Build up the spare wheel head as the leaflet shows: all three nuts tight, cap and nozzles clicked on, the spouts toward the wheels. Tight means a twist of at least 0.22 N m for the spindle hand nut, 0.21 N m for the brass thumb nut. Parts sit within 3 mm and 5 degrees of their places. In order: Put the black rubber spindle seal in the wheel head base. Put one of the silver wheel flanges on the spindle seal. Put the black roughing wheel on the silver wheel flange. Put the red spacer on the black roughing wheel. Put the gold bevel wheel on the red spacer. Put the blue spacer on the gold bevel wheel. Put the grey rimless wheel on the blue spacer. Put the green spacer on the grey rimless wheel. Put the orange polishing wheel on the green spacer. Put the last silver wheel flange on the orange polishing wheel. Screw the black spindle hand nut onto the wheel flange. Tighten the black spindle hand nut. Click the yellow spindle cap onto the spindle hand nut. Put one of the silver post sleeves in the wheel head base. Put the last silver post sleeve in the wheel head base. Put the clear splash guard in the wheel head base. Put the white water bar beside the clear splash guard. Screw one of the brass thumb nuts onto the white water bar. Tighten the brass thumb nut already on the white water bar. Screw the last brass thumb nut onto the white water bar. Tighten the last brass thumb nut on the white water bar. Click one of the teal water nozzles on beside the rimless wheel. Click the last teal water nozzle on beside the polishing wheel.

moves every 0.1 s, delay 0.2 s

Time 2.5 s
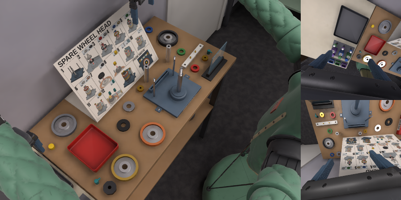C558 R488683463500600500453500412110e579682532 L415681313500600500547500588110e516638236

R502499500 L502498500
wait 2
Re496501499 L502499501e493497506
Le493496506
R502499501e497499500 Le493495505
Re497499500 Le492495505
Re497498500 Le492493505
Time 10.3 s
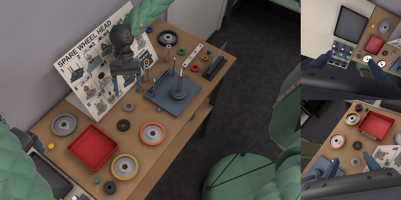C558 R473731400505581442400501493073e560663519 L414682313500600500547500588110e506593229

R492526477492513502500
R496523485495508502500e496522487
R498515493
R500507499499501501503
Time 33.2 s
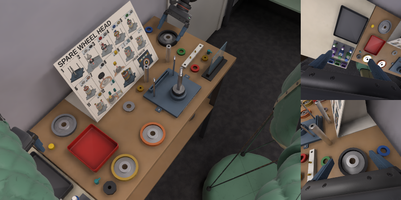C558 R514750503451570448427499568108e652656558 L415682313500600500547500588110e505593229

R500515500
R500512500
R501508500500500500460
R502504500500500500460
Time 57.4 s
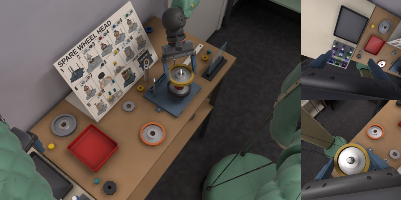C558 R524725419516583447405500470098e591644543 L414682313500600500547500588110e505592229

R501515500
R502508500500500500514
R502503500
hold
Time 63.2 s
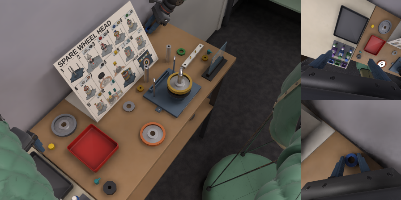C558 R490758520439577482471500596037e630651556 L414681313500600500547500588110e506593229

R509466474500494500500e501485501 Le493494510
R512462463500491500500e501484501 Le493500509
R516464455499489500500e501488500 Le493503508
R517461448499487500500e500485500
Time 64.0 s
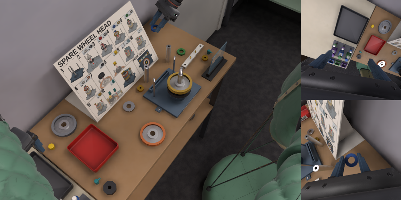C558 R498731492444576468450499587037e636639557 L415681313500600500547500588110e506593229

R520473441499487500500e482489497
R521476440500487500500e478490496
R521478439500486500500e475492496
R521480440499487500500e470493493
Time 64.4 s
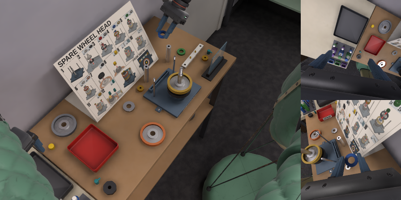C558 R507718468451577458434500575037e634634557 L414681313500600500547500588110e506593229

R521481439499487500500e466491492
R521481440500487500500e464491491
R520484446500488500500e464492490
R517488454499490500500e467495490
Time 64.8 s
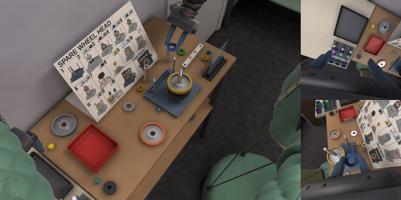C558 R515709441461577449421500561037e623629554 L414682313500600500547500588110e505593229

R512494468499493500500
R509501481500496500500
R506503492
R503503498
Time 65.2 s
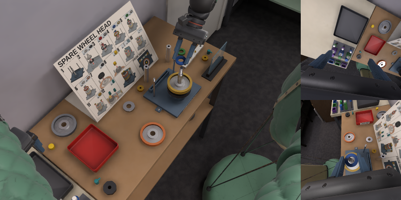C558 R522704421469577444413500549037e611626550 L414682313500600500547500588110e505592230

hold
R501500500
hold
hold
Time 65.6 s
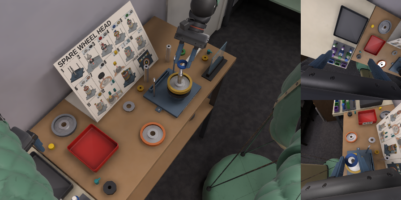C558 R523706419469577443412500547037e609627550 L415681313500600500547500588110e506592229

R501500500
R501503501
R501507501
R501510500499500500500
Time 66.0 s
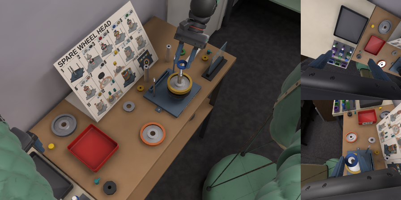C558 R523706419469577444412500547037e608627550 L414682313500600500547500588110e506592229

R501514500
R501516500e491509497
R501519500
R501520500
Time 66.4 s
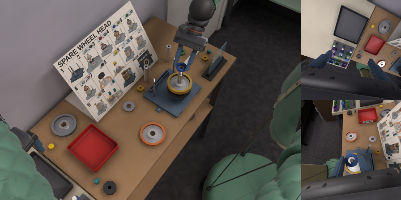C558 R522711419470576443412500547037e608631550 L414681313500600500547500588110e505592229

R502521500
R502521500
R502521501e492511498
R501520500
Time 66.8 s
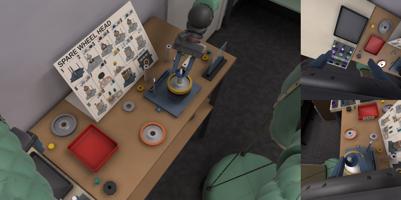C558 R522720419470576443412500547038e606636550 L414681313500600500547500588110e506593229

R501516500
R501513500
R502510500
R501506500500500500515
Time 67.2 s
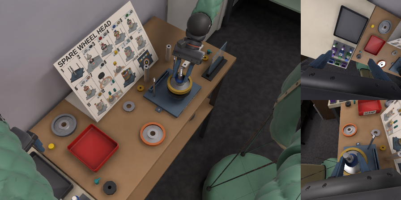C558 R522729419470576443412501547037e604641549 L414682313500600500547500588110e505592229

R501502500500500500512
hold
R502499500
hold
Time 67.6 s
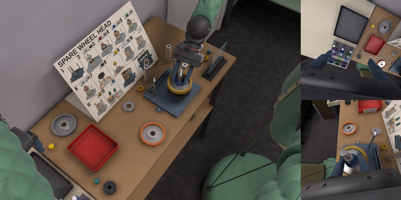C558 R522732419470576443412500547050e604644549 L415681313500600500547500588110e506592229

hold
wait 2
R504494503
R506487508
R509478515e515479505
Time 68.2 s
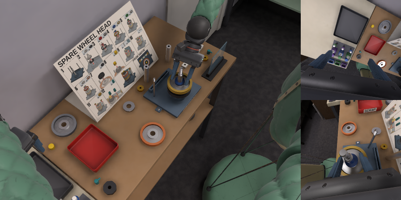C558 R522732419470576443412500547049e604644549 L415681313500600500547500588110e506592229

R511470519500501500505
R508466514501503500500
R503466503501505500505
R493467489501509499500e486484494
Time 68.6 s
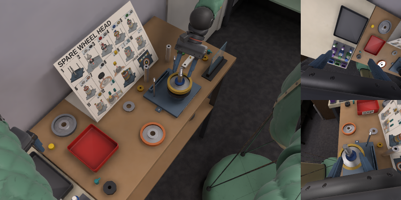C558 R525724425469576443412500548051e612637552 L414681313500600500547500588110e505592229

R484470477501512498505e467486488
R477473465502515498500e449492480
R473473458502517499506e439496474
R471475457502518499500e436497470
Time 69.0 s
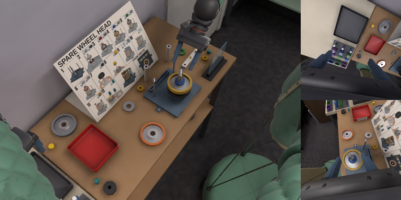C558 R523710422464578449419501559061e609630550 L415681313500600500547500588110e506593229

R469476460501519499505e437495465
R464479464501519499500e438495460
R460483471501518499505e445494460
R454488478501518498500e451495461
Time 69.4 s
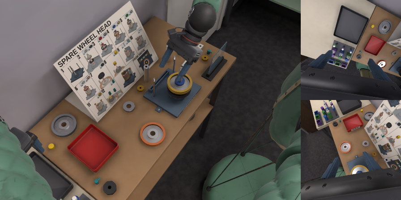C558 R509700403454580462437501578072e583627537 L414682313500600500547500588110e505593229

R449492485501518498506e456498461
R446495491501518499500e461501463
R442497495501519499505e463503463
R440499497501519498500e465504463
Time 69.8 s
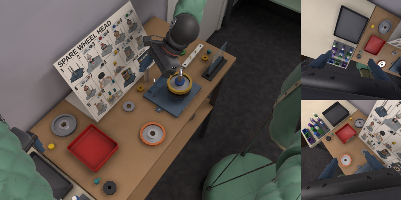C558 R489694393448582477461501592083e562624521 L414682313500600500547500588110e506592230

R441499497501518498505e467505462
R442499497500518498500e468504459
R441498497500518499506
R441498497500519499500
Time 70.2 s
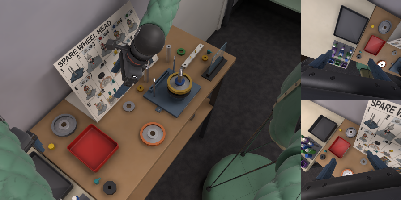C558 R462694390447585493488500599093e547624505 L414682313500600500547500588110e506592229

R442499497500518498505
R443499498500518498500
R444501498500517499504
R449507498500516499500e474515444
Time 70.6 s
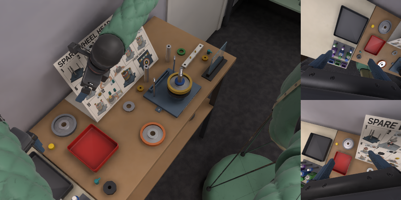C558 R436694388451587508516500599104e535626486 L414682313500600500547500588110e506592229

R457515498500514499500
R466524499500510500500
R475534500500507501500
R486545502500505501500
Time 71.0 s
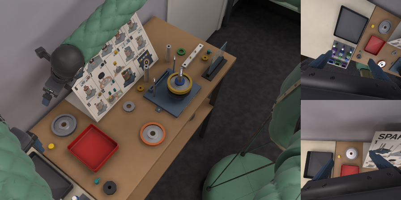C558 R413698386457588519539500592108e526630466 L414682313500600500547500588110e506592229

R494553502
R499558502
R501559501
R502554501
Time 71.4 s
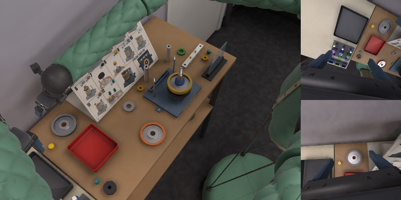C558 R405717385458588522547500588108e522642457 L414681313500600500547500588110e506592229

R502548501500500500500
R502538500
R502528501
R502518501
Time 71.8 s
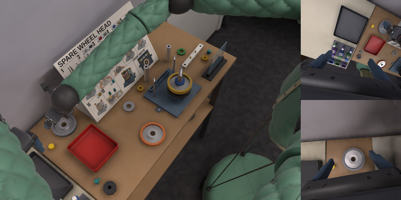C558 R405741385459588522546500589108e522657453 L414681313500600500547500588110e506592229

R502508501
R502502501
hold
hold
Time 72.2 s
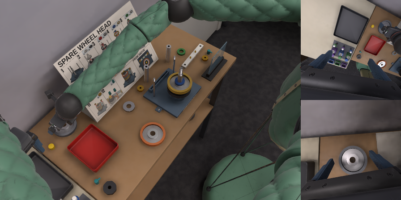C558 R405751385458588522546500589108e522662451 L414681313500600500547500588110e506592229

hold
hold
hold
R502497501
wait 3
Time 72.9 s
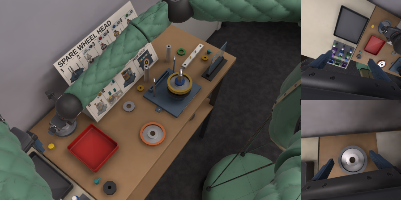C558 R405751385458588522546500589108e522662451 L414681313500600500547500588110e506592229

R502502500
R503506500
R503511501
R502514501499501500500
R502512500
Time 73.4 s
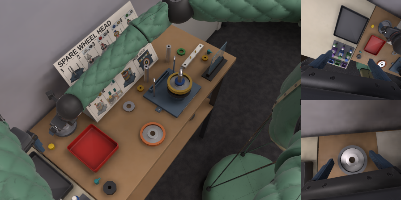C558 R405752385459588522546500589108e522663451 L414681313500600500547500588110e506592229

R502507500500500500460
R502503500500500501460
R502500500500500501460
R502500500500500500490
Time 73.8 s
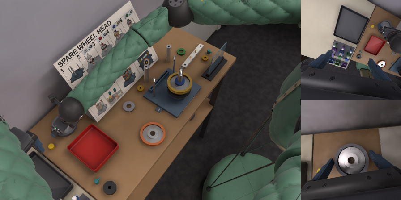C558 R405758386459589522547500588101e523667450 L414681313500600500547500588110e506592229

R502500500500500500490
R502500500500500500490
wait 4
R502496500
R502491500
R501479501
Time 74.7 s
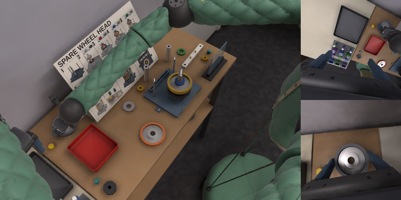C558 R405758386458588522547500588098e523667450 L414681313500600500547500588110e506592230

R502467501e497487496
R503455500e497479498
R502447500e498477499
R501442500e498476498
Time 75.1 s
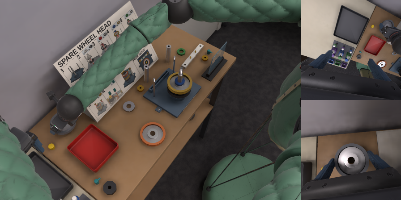C558 R405751386458588522547500588098e522662452 L414682313500600500547500588110e506592229

R501438500e497474496
R501437501e498474496 Le491501509
R502437501e498474495
R505440501e500475497
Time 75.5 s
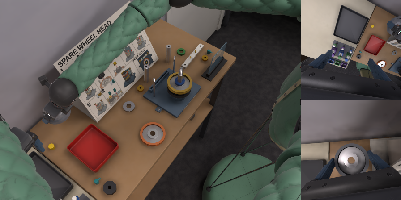C558 R406727385458588522547500588098e522648456 L415681313500600500547500588110e506592229

R509442502
R517451505500501500500
R525461508500502500500
R535472511500502500500
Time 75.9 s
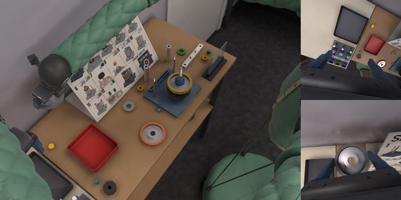C558 R407702386458588522547500588098e523633460 L414681313500600500547500588110e506592229

R543481514500503499500
R552489517500504499500
R557496518500504500500
R560499518500504500500
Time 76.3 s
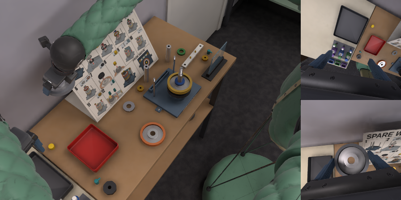C558 R421689390459588523550500587098e529624472 L414681313500600500547500588110e506592229

R560499518500504499500e518496532
R561499518500504499500e517496528
R561500518500504499500e518498528
R561503519500504499500e519502529
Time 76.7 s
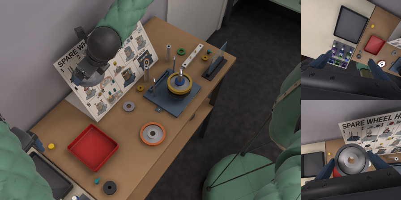C558 R446688398460588525554501584098e538619489 L415681313500600500547500588110e506592229

R560505519500504499500e518501525
R560507518500504499500
R560509518500504500500
R559513518500504500500
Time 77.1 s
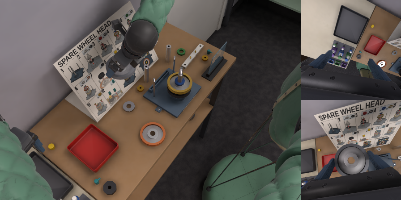C558 R471689406462588528559501581098e548617503 L415681313500600500547500588110e506592229

R559515518500504499500
R559516518500504499500e518509521
R556517516500504499500e516509518
R550516514500504499500e514512516
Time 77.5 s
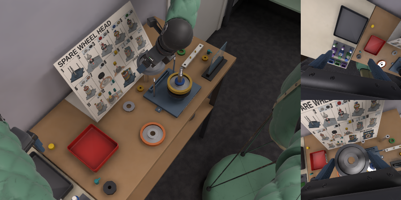C558 R497694415463588530564501577098e557619515 L415681313500600500547500588110e506592229

R542516512e512513514
R530514509500502500500e508512510
R518512505e502511503
R509508502
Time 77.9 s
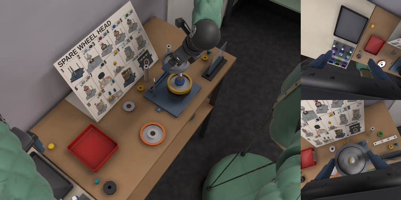C558 R517702421465588531567501574098e564623523 L415681313500600500547500588110e506592229

R504504501
R502501500
hold
hold
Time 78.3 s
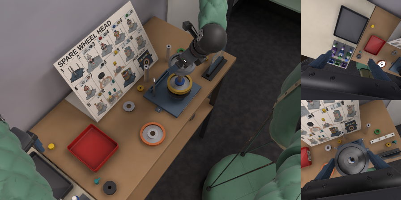C558 R522706422465588532568500573098e565625524 L414682313500600500547500588110e506592229

hold
R502499501
R502501501
R502504500501500499500
